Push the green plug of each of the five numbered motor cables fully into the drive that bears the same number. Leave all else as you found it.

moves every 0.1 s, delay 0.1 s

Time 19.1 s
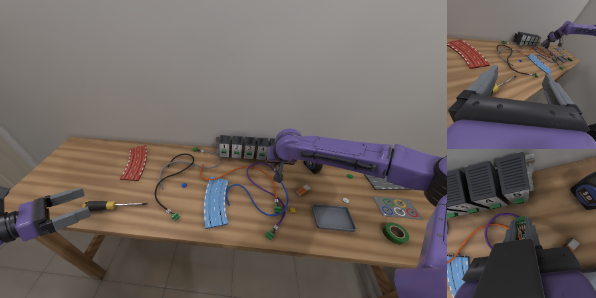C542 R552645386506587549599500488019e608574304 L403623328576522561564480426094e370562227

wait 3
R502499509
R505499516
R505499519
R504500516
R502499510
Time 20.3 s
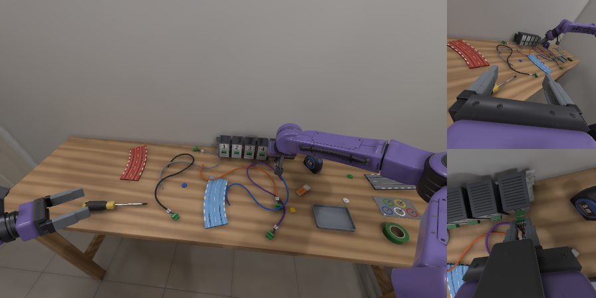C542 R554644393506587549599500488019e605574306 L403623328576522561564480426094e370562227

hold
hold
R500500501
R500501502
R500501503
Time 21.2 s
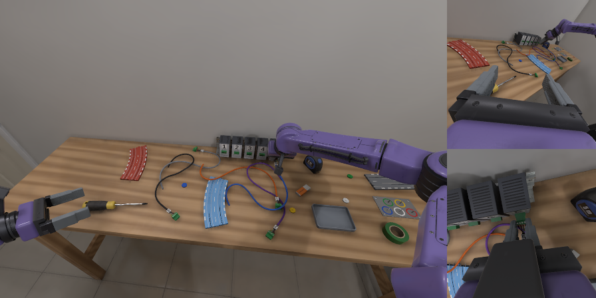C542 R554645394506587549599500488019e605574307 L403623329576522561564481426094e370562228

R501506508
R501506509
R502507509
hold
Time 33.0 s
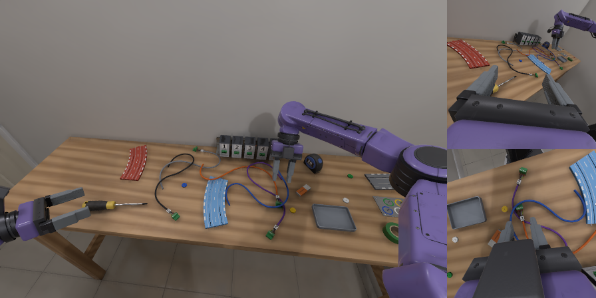C542 R550639355494587450401500512037e597577313 L403623329576522561564480426094e370562227

R500517491500494500500
R500510495
hold
hold
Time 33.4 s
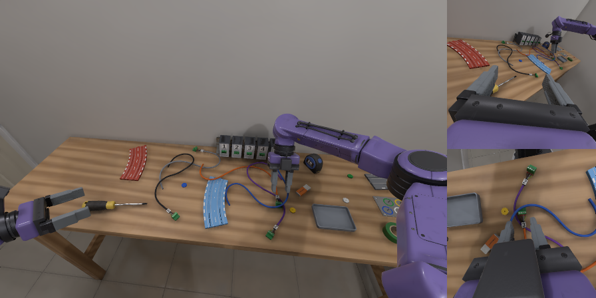C542 R550645352498586450400500505037e598578313 L403623329576522561564480426094e370562227

hold
R498509493497502501494
R496518486494504501500e503511499
R496523482494505501500e503514498
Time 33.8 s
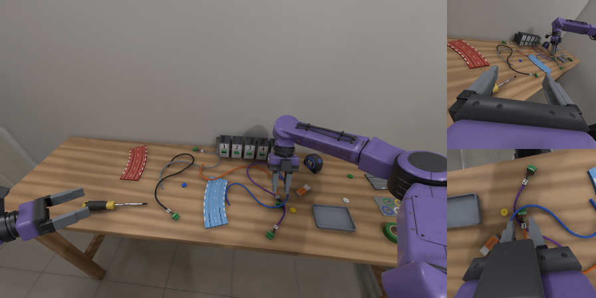C542 R550648350496585447400500507031e598580313 L403623329576522561564480426094e370562227

R498521485
R499514490
R500508493
hold
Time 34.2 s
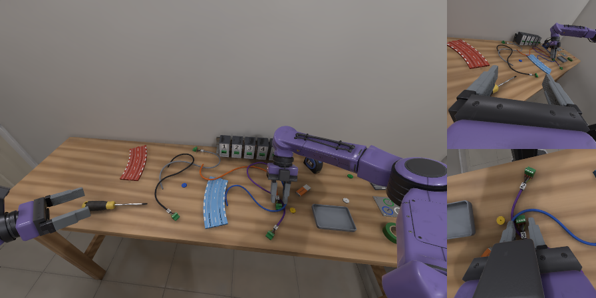C542 R549653346495583445400500509030e599583311 L403623328576522561564480426094e370562227

R500502498
R500501499499500500500
R500501499499500500469
hold
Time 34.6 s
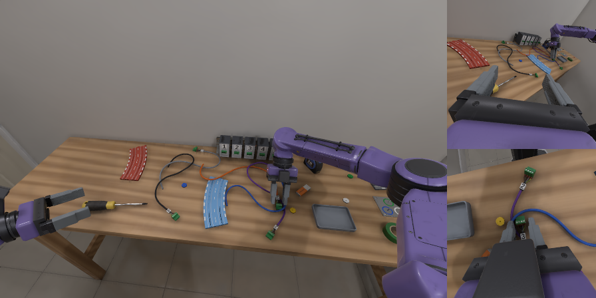C542 R549654346495583445400500509013e599583312 L403623328576522561564480426094e370562227

hold
hold
L500500500
hold
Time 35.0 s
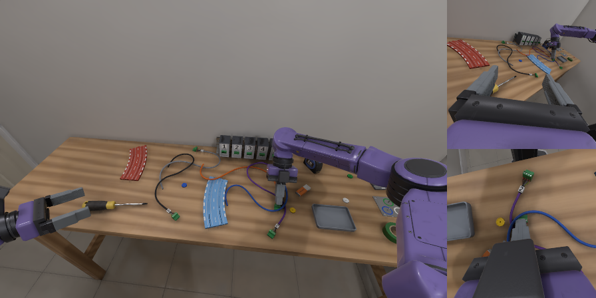C542 R549654346494583445400500509000e599583312 L403623329576522561564480426094e370562227

hold
hold
R501500500500500500532
hold
hold
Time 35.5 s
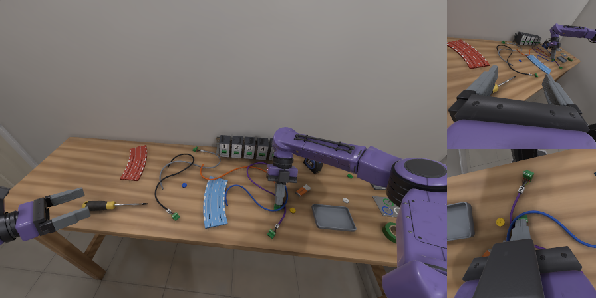C542 R549654346495583445400500509028e599583312 L403623328576522561564480426094e370562227

R500500500
hold
hold
R500500500502500500500
R500501499503500500500
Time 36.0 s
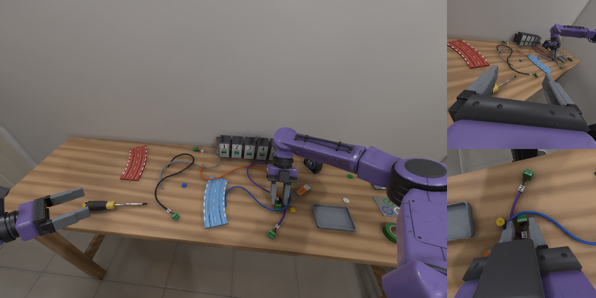C542 R549654346495583445400500509032e599583312 L403623328576522561564480426094e370562227

R500501499504500500500
R500500499504501499500
R499500500505501499500
R500500500505501499500
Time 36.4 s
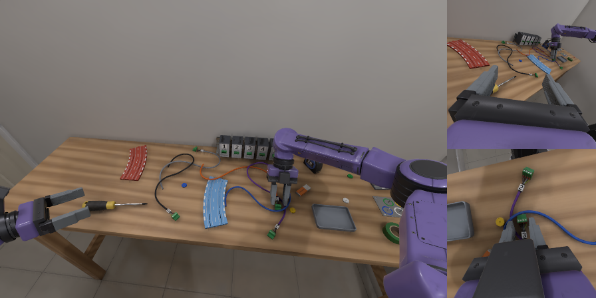C542 R549654346495586449401500510032e601583310 L403623328576522561564480426094e370562227

R500501500505500500500
R500501499504500500497
R499501499504500500500
R500500499504500499500
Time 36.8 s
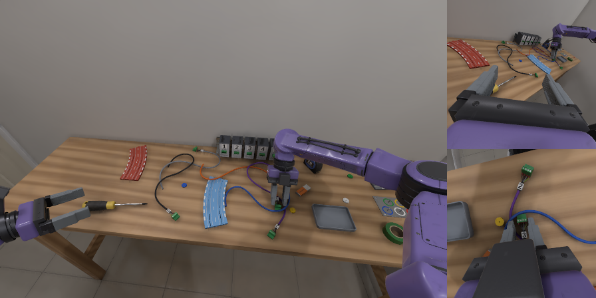C542 R549654346495589454401500510029e603582309 L403623328576522561564480426094e370562227

R500500500505500499500
R500500500505500499500
R499501499505501500500
R499501499504501500500
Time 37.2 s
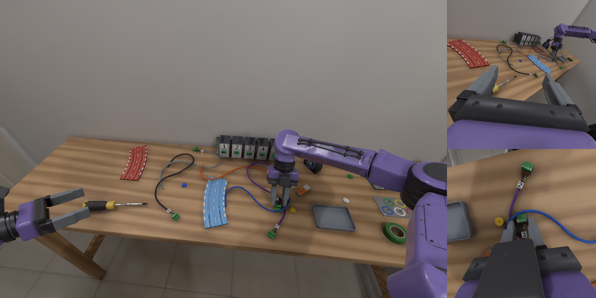C542 R548654346496591459401500510029e604582308 L403623328576522561564480426094e370562227

R500501499504501500500
R500500500504500499500
R500500500504500499500
R500500499504500499500
